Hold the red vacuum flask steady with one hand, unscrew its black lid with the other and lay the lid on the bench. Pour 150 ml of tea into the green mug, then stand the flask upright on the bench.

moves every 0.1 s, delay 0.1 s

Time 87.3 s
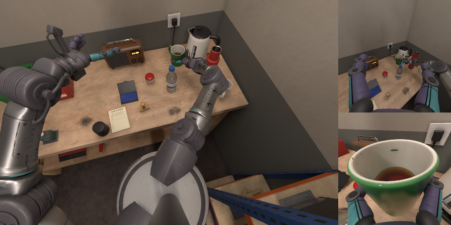C566 R510656407434526571572496569070t500460595i508541596m492541597e542615330 L457564320537525590593500462083t500550596i508451597m492451596e431581235

R486502506499499501500
R490501504499499501500
hold
R499499500
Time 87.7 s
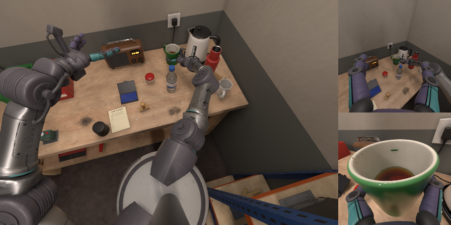C566 R505652411432526568571499571070t500460595i508541596m492541597e537613333 L459558320536525590593500463083t500550596i508451597m492451596e434575235

hold
hold
R500499499
R500503499e501504500 L500503499e501504500
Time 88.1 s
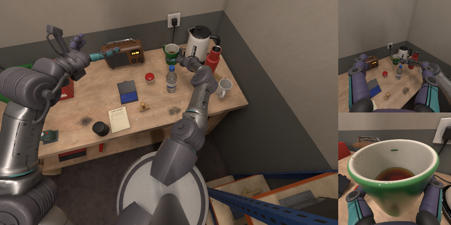C566 R503658411432526569571499570070t500460595i508541596m492541597e535619333 L457564320537525590593500462083t500550596i508451597m492451596e431581235

R501509499e501510500 L500510499e501511500
R500516499e501517500 L500517499e500518500
R500521500e499522500 L500522499e499522500
R500526500e496526501 L500526499e497524499
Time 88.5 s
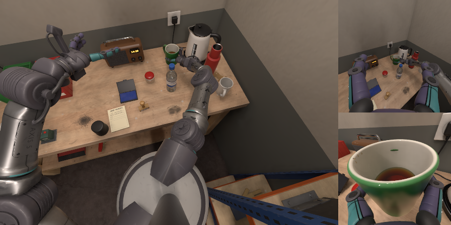C566 R501657412433526569572499570070t500460595i508541596m492541597e532618334 L455562322537525590592500462083t500550596i508451597m492451596e428580236

R500523499e498523500 L500524499e498522499
R501519499e501520500 L500520499e500520500
R501519499e500520500 L501520499e500520500
R500519500e500520500 L501520499e500520500
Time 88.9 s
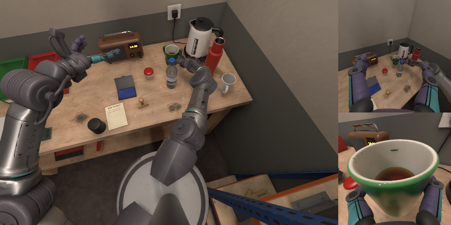C565 R504661411432526569571499570070t500460595i508541596m492541597e534621333 L457566321537525590593500462083t500550596i508451597m492451596e430583235

R500519500e500520500 L500520499e500521500
R500518499e501520500 L500519499e500521500
R500517499e501518500 L500518499e501519500
R501517499e501518500 L500518499e501519500
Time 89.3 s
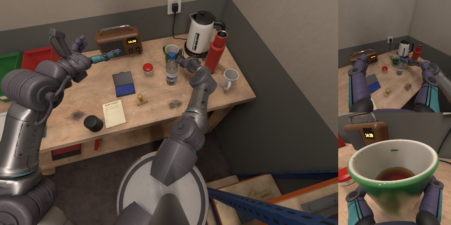C566 R505659410432526569571499570070t500460595i508541596m492541597e536620333 L459565320537525590592500462083t500550596i508451597m492451596e432582235

R500515499e503517499 L500515499e502518501
R500509500e504512499 L500510499e503513501
hold
hold
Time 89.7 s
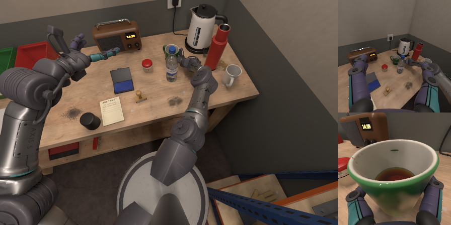C565 R509658414432526569571499570070t500460595i508541596m492541597e540619336 L463564324537525590593500462083t500550596i508451597m492451596e436581238

hold
hold
hold
R501501499
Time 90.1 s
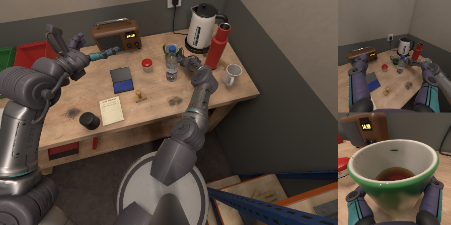C566 R508654415432526568571499571070t500460595i508541596m492541597e541616337 L463560324536525590593500463083t500550596i508451597m492451596e437577238

R501504498
R500505498500499499500
R500504499
R500502499
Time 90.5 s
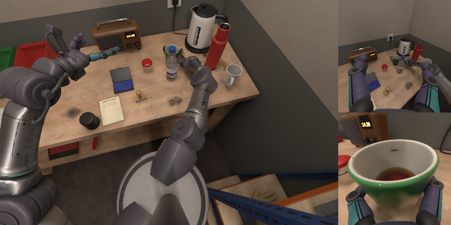C566 R508656414432526568570499571070t500460595i508541596m492541597e540617337 L463560324536525590593500463083t500550596i508451597m492451596e437577238

hold
hold
R500499500
hold
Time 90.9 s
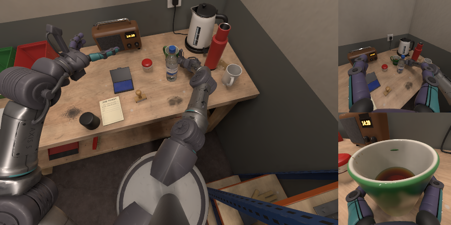C566 R508657414431526568570499571070t500460595i508541596m492541597e539617337 L463560324536525590593500463083t500550596i508451597m492451596e437577239

hold
hold
hold
hold
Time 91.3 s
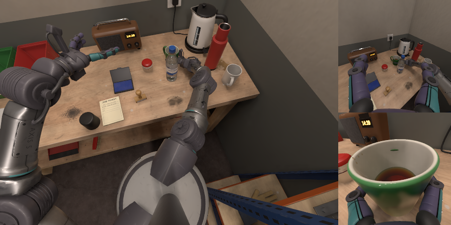C566 R508657415431526568570499571070t500460595i508541596m492541597e539617337 L463560324536525590593500463083t500550596i508451597m492451596e437577239

hold
hold
Rt500543489i500460494m500460494
Rt500523499i500480501m500480501
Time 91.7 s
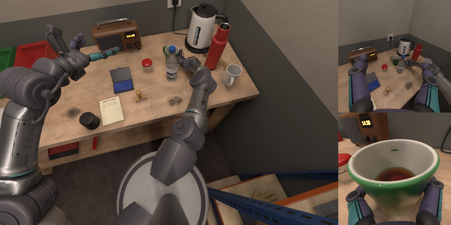C566 R508657415431526568570499571070t500460595i508541596m492541597e539617337 L463560324536525590593500463083t500550596i508451597m492451596e437577239

Rt500499500i500500501m500500501
Ri500501500m500501500
hold
Rt500501500i500499500m500501500
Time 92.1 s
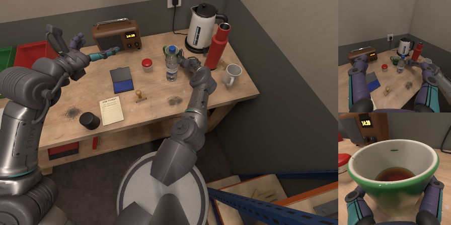C566 R508657415432526568570499571074t500458595i508544596m492543597e539617337 L463560324536525590593500463083t500550596i508451597m492451596e437577239

Rt500499500i500501500 L500499500
Rt500495500i500504500m500505500
Rt500490500i500507500m500505500
Rt500493501i500505500
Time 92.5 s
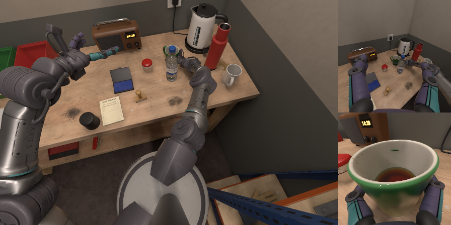C566 R508656415431526568570499571078t500456595i508546596m492545597e539617337 L463560324536525590593500463083t500550596i508451597m492451596e437577239

Rt500497501i500501500
Ri500499501
hold
R503499497
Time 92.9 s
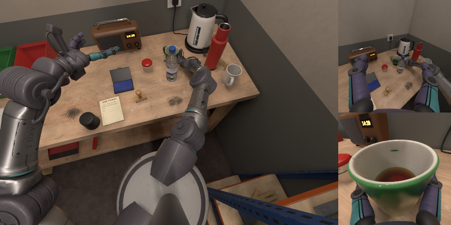C566 R508656415431526568570499571083t500449596i508550596m492549596e539617337 L463560324536525590593500463083t500550596i508451597m492451596e437577239

R508498493
R512497491
R514496490
R516496490
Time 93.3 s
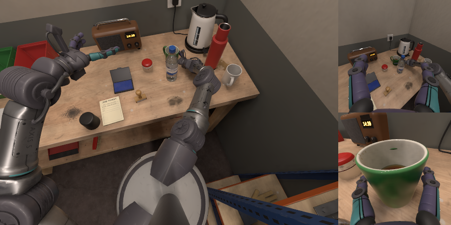C566 R512656412432526568570499571083t500449596i508550597m492549596e543614336 L463560324536525590593500463083t500550596i508451597m492451596e437577239

R519495491
R521494491
R522493490
R522490489501501500500
